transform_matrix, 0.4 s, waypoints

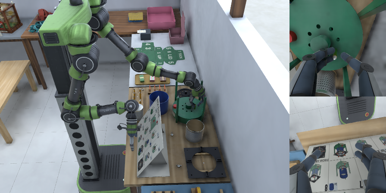R 270 -290 139, 0 0 -100, 9 100 0, 87, tips 0 -53 146, 12 52 147, -12 52 147. L 708 46 106, -4 -1 -100, 100 3 -4, 15, tips 0 16 145, 12 -15 146, -12 -16 146. Base. Camera 355 -1271 1327, 0 76 -65, 100 -3 -4
right matrix: -0.996 0.088 -0.001 0.270 0.088 0.996 -0.002 -0.290 0.001 -0.002 -1.000 0.139; gripper: 0.087; thumb: 0.000 -0.053 0.146; index: 0.012 0.052 0.147; middle: -0.012 0.052 0.147
left matrix: -0.029 0.999 -0.039 0.708 1.000 0.029 -0.006 0.046 -0.005 -0.039 -0.999 0.106; gripper: 0.015; thumb: 0.000 0.016 0.145; index: 0.012 -0.015 0.146; middle: -0.012 -0.016 0.146
base: 0.000 0.000 0.000

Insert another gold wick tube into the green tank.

right matrix: -0.996 0.088 0.000 0.270 0.088 0.996 -0.002 -0.290 0.000 -0.002 -1.000 0.139; gripper: 0.088
left matrix: -0.038 0.999 -0.039 0.695 0.999 0.038 -0.006 0.045 -0.005 -0.040 -0.999 0.141; gripper: 0.016; index: 0.012 -0.016 0.147
